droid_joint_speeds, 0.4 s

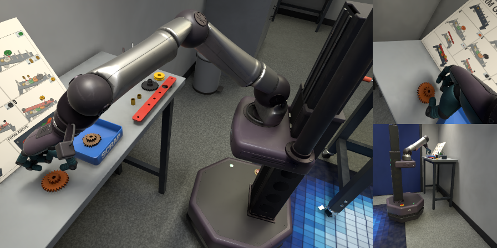R joints -18 57 66 63 -83 65 60, 563 478 863, 0 0 -100, 94 35 0, 23, tips 17 20 106, 16 73 108, 6 43 75, -10 40 66, -22 39 59. Torso joints 493. Base. Camera 229 742 1357, 11 -72 -68, -96 -25 10

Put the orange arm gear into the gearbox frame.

[0.06, 0.11, -0.01, 0.11, -0.12, -0.17, -0.01, 0.76, 0.000, 0.000, 0.000, 0.000, 0.000, 0.000, 0.000, 0.000, 0.000, 0.000, 0.000, 0.000, 0.000, 0.000, 0.000, 0.000, 0.000, 0.000, 0.000]
